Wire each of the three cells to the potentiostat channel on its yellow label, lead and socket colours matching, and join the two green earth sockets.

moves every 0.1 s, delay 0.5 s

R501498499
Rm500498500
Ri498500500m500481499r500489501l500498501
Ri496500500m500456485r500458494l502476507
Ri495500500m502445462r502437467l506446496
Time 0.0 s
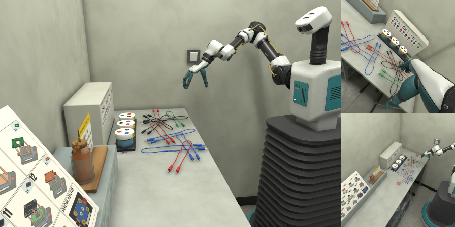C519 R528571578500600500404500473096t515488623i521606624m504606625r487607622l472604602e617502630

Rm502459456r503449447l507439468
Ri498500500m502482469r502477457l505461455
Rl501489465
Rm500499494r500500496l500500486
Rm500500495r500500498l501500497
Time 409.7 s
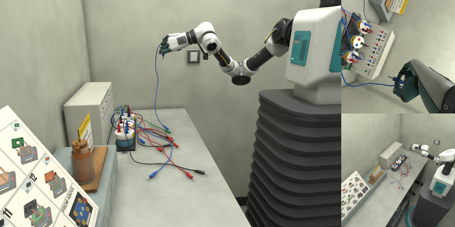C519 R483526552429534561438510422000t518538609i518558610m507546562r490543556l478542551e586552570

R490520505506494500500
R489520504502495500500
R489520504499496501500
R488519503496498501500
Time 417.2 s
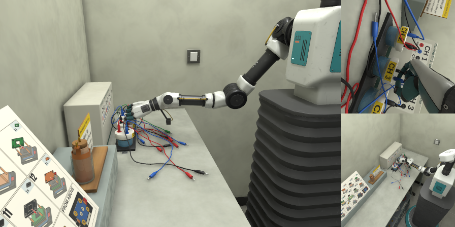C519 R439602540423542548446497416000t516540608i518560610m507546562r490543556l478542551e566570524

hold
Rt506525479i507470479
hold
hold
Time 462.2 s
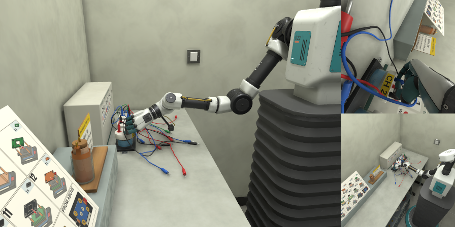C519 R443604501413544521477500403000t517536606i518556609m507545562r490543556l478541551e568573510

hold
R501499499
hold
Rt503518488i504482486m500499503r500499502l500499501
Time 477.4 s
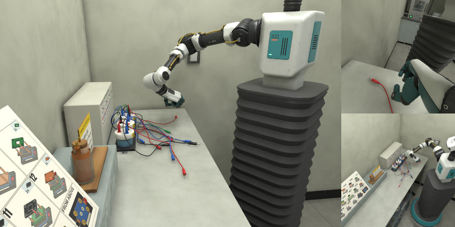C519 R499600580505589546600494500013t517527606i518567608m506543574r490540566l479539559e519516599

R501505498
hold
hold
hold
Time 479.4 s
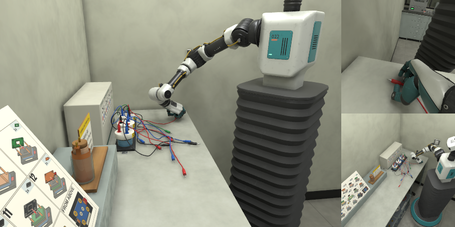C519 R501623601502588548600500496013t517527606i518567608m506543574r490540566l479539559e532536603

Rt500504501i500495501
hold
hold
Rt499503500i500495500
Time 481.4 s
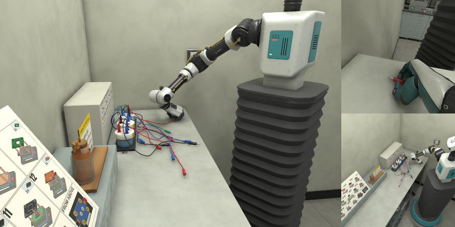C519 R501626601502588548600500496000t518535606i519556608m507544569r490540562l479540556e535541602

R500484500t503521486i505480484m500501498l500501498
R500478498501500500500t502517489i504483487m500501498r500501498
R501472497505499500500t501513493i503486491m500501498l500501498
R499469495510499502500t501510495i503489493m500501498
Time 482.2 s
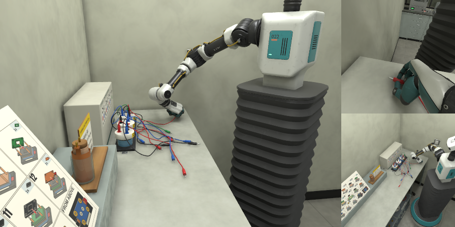C519 R501621602502587549600500496000t518535606i519555608m507544563r490541556l478541551e531532604

R479481475511504528500t501511494i503489493
R479485475507505529500t501512493i503488492
R479486475503507530500t501514492i503486490
R479487475500507530500i503486491
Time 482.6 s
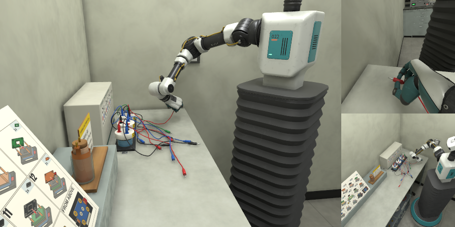C519 R498608598492575565599511499001t518535606i519555608m507545562r490543555l478542550e525522603

R480488475498508530500t501511494i502489493
R480488475496508530500t501512494i502488492
R480488475494508529500t502514492i502486490
R481488475492509528500t502511494i499489493
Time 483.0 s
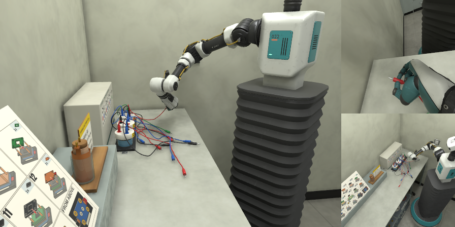C519 R487599588469554579585553498000t518535606i519555608m507545562r490543556l478542551e527531602

R481488475490509528500t503513492i501487491
R480487476490508527500t502513493i502488492
R480487475488508527500i502487492
R481487475486508526500t502516492i503485490
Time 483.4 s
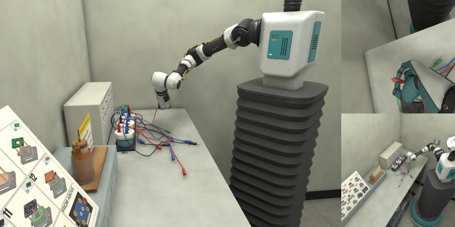C519 R479594579459542581559580488001t517535606i522555608m507545562r490543556l478542551e528534600

R481486474485507526500t503518490i504483488
R481486474484506525500t503520488i504481486
R481487474483506524500t503522486i505480484
R481486474481505524500t503523485i505479483
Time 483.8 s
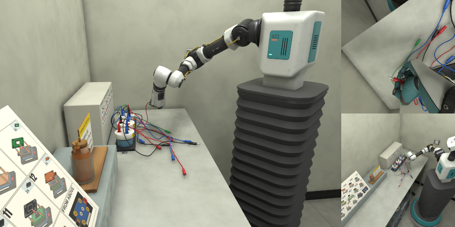C519 R470589569454535582520594471000t518535606i519555608m507545562r490543556l478542551e529539599

R481488474480504523500
R481488474479503522500
R481490473478502521500
R481491472477500521500
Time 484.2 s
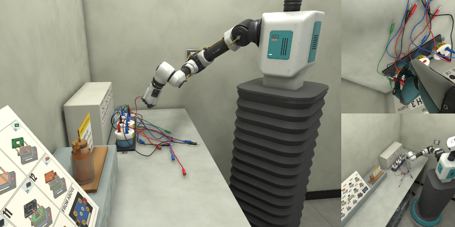C519 R462584559451535580482585451000t518535606i519555608m507545562r490543556l478542551e530543597

R481494471477497520500
R481498471477494518500
R481508474479489516500
R484519478483485513500
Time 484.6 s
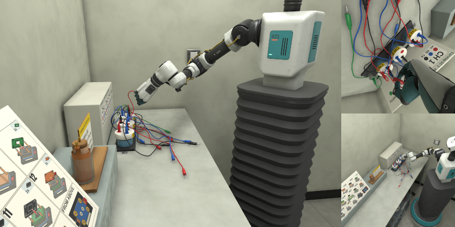C519 R453579549444540573453557432000t518536606i519555608m507545562r490543556l478542551e532547595

R491536486490487507500
R497545494497492502500
R500537498
R501521499
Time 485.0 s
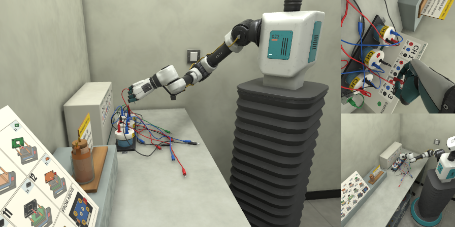C519 R443577535428544554446513417000t518536606i519555608m507545562r490543556l478542551e538554593

R500509499500499500500t503521487i505480485
Rt503517490i504483488m500500499r500500499l500500499
Rt501514492i503486491m500500498r500501498l500501499
Rt501512494i503488493m500500499r500500499
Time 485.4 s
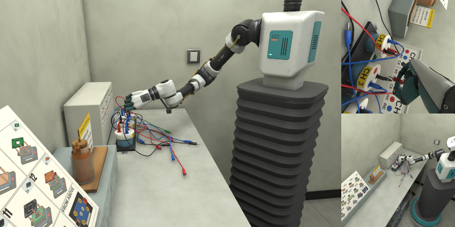C519 R439590530418543537457497410000t518536606i519555608m507545562r490543556l478542551e543561590

Rl501500500
Rm500500501r500500501l501499501
hold
R501499499
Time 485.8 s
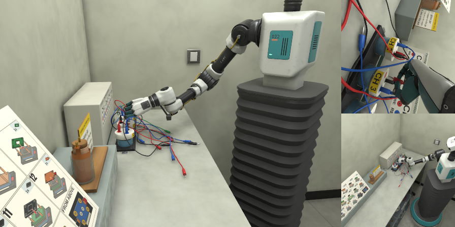C519 R439596529417543536459497409000t518536606i519555608m507545562r490543556l478542550e546564587

hold
hold
R501499498501500503500
R501500497502500505500
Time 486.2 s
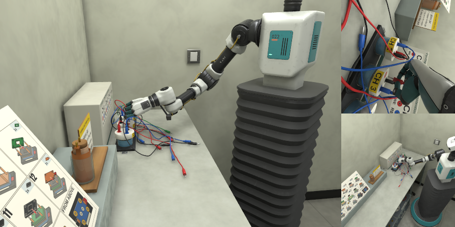C519 R439596530417543536459497409000t518535606i519555608m507545562r490544555l478542550e546564588

R501500497503500506500
R501500497502500506500
R501501497502500505500
R501501497501500503500
R501501498
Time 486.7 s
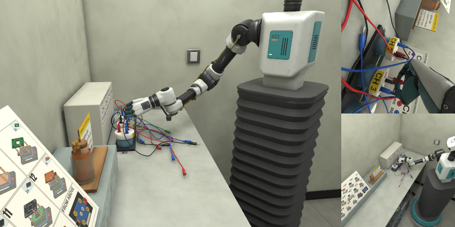C519 R439597529416539537459497409000t518535606i519555608m507545562r490544556l478542550e546565587

R501503499
R501504499
R500504499
hold
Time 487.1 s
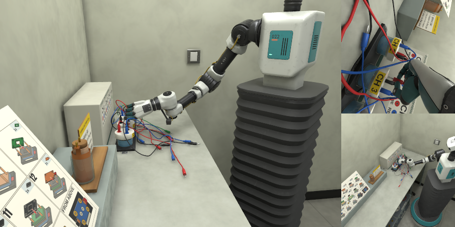C519 R439597529413533538459497409000t518535606i519555608m507545562r490544556l478542550e547566585

hold
hold
R501500499
R501502499
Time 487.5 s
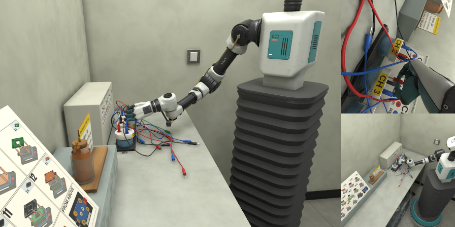C519 R439599529413532538459497409000t518535606i519555608m507545562r490544556l478542550e548567584

R501505499
R501506499t502514492i503486491m500500501
R500507500t503517490i504483489
R500505501t503519488i504481487
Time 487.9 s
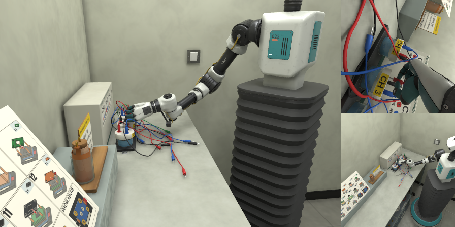C519 R439599528413533538459497409000t518535606i519555608m507545562r490544556l478542550e548567584

R501505501t504521486i505480485
R501506501t504523485i505478483
R501507502t505524484i506477482
R502508502t505524484
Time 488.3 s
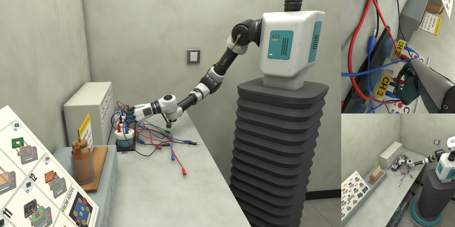C519 R440601528413533538459497409000t517535606i519555608m507545562r490544556l478542550e548568583

R502509502
R502510502
R502511503
R502509503t505524483i506475481
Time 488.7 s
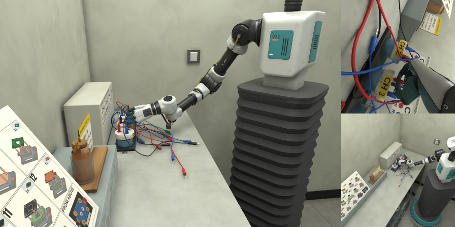C519 R439602529413532537459496409000t516536606i519556608m507545563r490544556l478542550e548568583

R502511503
R502512504
R499499499500500500500
R500498499501500499500
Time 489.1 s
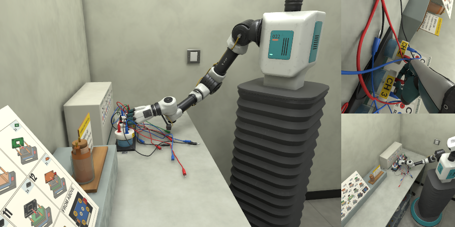C519 R440603529413532537459496409000t516537606i518556609m507545563r490544556l478542550e548568583

hold
R501500500
hold
hold
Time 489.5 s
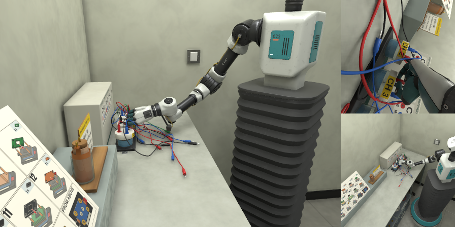C519 R440604529413532537460495409000t513537606i518556609m507545563r490544556l478542550e548568583

Ri506475480
R501499500501501500500t505521486i505478483m500499501r500499501l500500501
Rt504510494i502490492m500499505r500498503l500499503
R501498500t503498500i500503497m500499508r500498505l500499505
Rt502494502i499507499m499499510r500498508l501498505
R504494498t502493502i499507499
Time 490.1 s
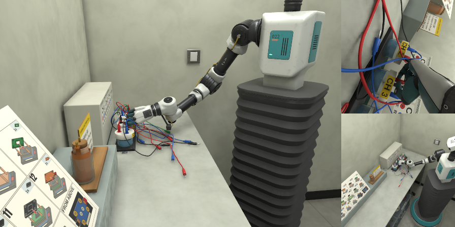C519 R440604529413532537460496409000t515537606i518556609m507545563r490544556l478542550e548568583

R509489495t501495500i499506500r500499505l500500502
R519478491i500502500m500500501r500500502l500500502
R530471489501499501500t499495499i499506500
R543475493503494503500t498484503i498516503
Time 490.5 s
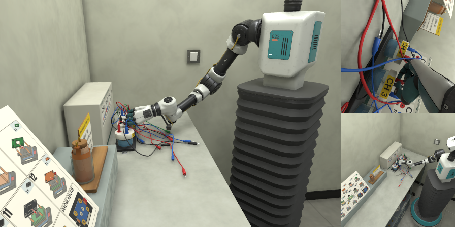C519 R440603529413532538459497409000t516536606i518557608m507544567r490542559l478541553e549568583

R551488500506490505500t497483510i498519512l501500501
R545497504506490505500t497483512
R531501504504492503500i499508508
R515502502t500495503l500499501
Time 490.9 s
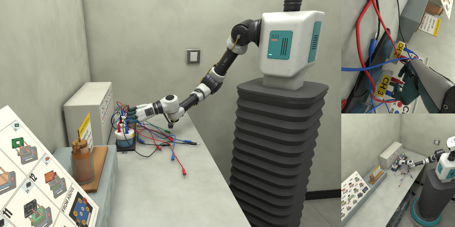C519 R443599527413532538459497409009t518530607i518564607m506543574r490540566l478540557e551568584

R505500499501498500500t501498501
hold
R500499498
hold
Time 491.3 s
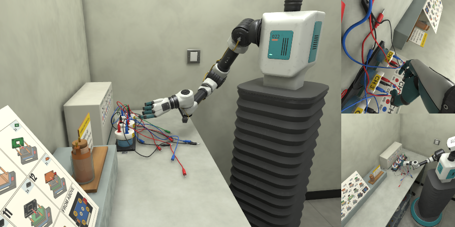C519 R462593526408526530469501405036t515512616i515584618m506543574r490540566l479540559e558562597

hold
R499499499
R499500499
hold
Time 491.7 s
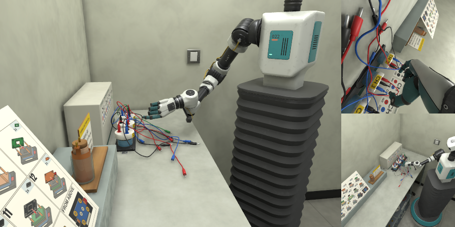C519 R466593527407524526473502404043t515507619i515587621m506543574r490540566l478539560e559559600

hold
hold
B498498500
B494492500
B488485500
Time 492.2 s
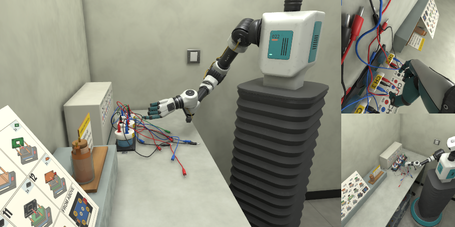C519 R465594527407524526473502404043t515507619i515587621m506543574r490540566l478539560e559559600

B483481499
B483481499
B487484499
B493492500
hold
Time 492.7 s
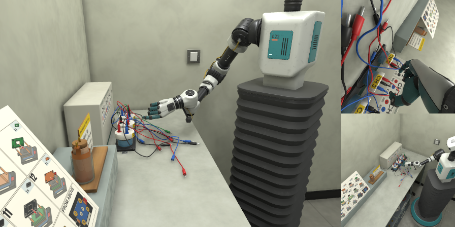C519 R465594528407524526473502404043t515507619i515587621m506543574r490540566l478539560e559559602

hold
hold
hold
hold
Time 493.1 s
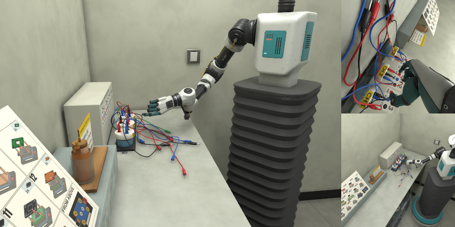C519 R464594541407524526473502404043t515507619i515587621m506543574r490540566l478539560e558559613

hold
hold
hold
hold
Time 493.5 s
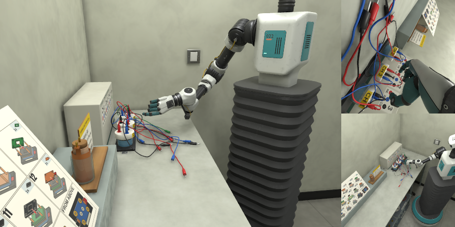C519 R464593538407524527473502404043t515507619i515587621m506543574r490540566l478539560e558559612

hold
R501497498495502497500
R502495498489503493500
R504492495483505488500
